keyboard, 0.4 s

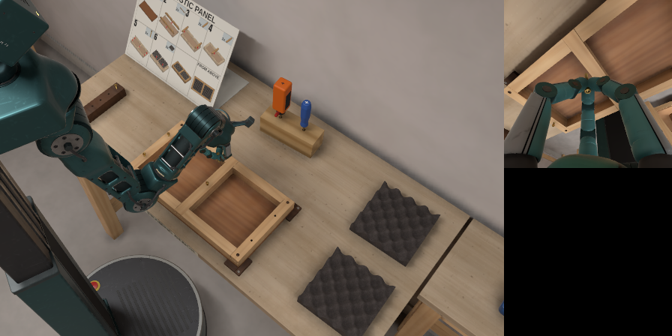R -95 1212 836, -1 100 0, -28 -1 -96, 0, tips 0 -9 151, 6 4 152, -7 4 152. Base. Camera 1351, 0 84 55, 100 0 0

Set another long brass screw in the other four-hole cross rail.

> d69 f10 s61 e11 index 0 -1 0 middle -1 -1 0
